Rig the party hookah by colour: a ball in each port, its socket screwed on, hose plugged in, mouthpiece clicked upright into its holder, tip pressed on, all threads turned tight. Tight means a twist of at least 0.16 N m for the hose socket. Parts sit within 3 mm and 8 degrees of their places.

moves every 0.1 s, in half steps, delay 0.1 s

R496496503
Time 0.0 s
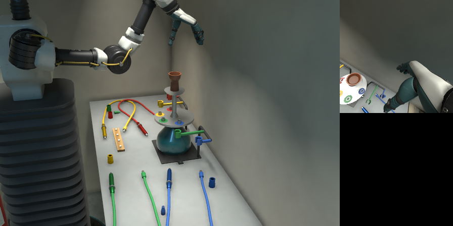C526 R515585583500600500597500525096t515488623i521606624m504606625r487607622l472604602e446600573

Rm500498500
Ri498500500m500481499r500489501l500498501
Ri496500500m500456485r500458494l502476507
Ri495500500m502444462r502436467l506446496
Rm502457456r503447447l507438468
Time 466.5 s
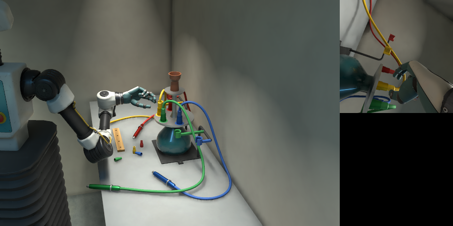C526 R478671624588520456548475584037t515521624i524572625m506573625r490541565l478539560e426689548

R501550523543512531500r500499501
R496548525543512529500
R493546526543514529500
R490544528543516529500
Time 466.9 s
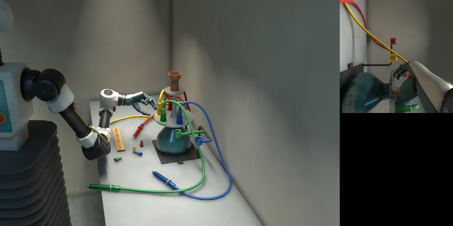C526 R478684629576551461561463570036t515521624i524572625m506572625r490540566l478539560e422689554

R488542528542518528500
R484542528541520530500
R483540529540520527500
R480538530540522527500
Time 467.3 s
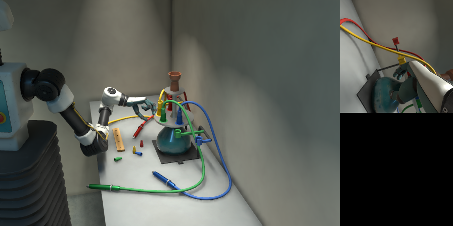C526 R475695636557577471578460548036t515521624i524572625m506572625r490540566l478539560e419690561

R477536531540524527500
R475534530538526526500
R473534531535528527500
R472532533535530527500
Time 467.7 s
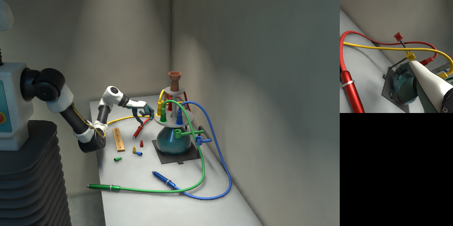C526 R469704643537592486592467522036t515521624i524572625m506572625r490540566l478539560e415689567

R470528532534532526500
R468528531534534526500
R466524532532534525500
R466522532530534525500
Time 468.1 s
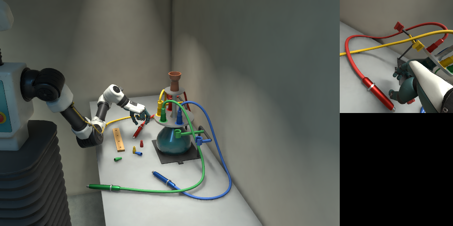C526 R462711651516599504598484492036t515521624i524572625m506572625r490540566l478539560e412688574

R465518529527532523500
R477510518517522515500
hold
hold
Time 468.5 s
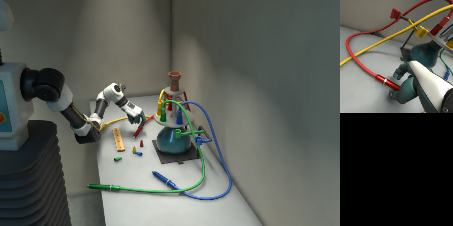C526 R456715657505598517596500472036t515521624i524572625m506572625r490540566l478539560e409686579

hold
hold
R496496498
hold
hold
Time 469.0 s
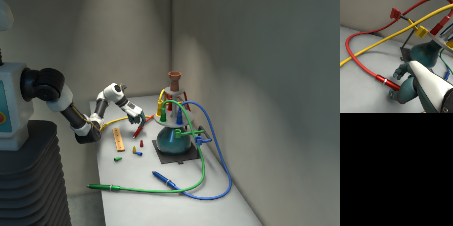C526 R457715656505598517596500473036t515521624i524572625m506572625r490540566l478539560e409686579

hold
R506512497
R513526496
R513532496
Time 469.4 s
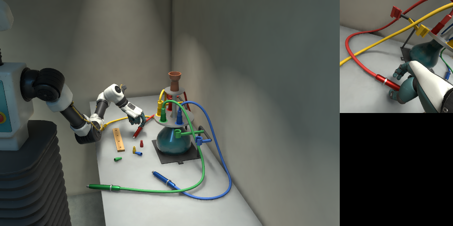C526 R457717656505598517596500473036t515521624i524572625m506572625r490540566l478539560e409686579

R509530500
R504530502
R501526503
R499514502
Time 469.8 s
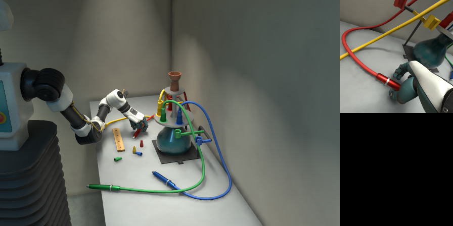C526 R459724657505598517596500473036t515521624i524572625m506572625r490540566l478539560e410687578

hold
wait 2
Rt500504500i500495500m500496500
hold
Rt500504500i500495500m500496500
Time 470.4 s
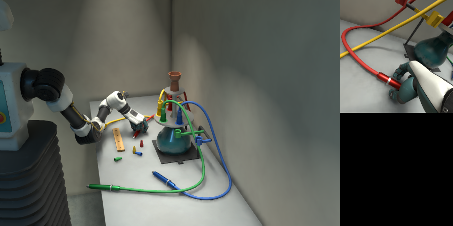C526 R459726657505598517596500473035t515521624i524572625m506572625r490540566l478539560e409687578

Rt500504500i500495500m500496500
Ri500495500m500496500
Rt500503500i500495500m500496500
Rt500504500i500495500m500496500
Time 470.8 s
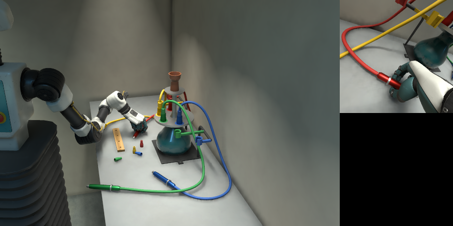C526 R459726657505598517596500473024t515527624i524565625m506566625r490540566l478539560e409687578

Ri500495500m500496500
Rt500499500i500495500m500496500
Ri499500500m500496500
Rm500495500
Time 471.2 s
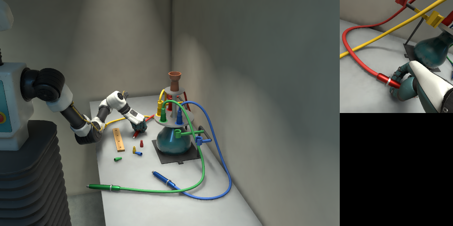C526 R459726657505598517596500473018t515528625i524561626m506562625r490540566l478539560e409687578

Rm500495500
Rt500507499i500495499m500498499
Rt501519495i499490497m500495497r500500498l501501498
Rt502529490i498485495m499491494r500500497
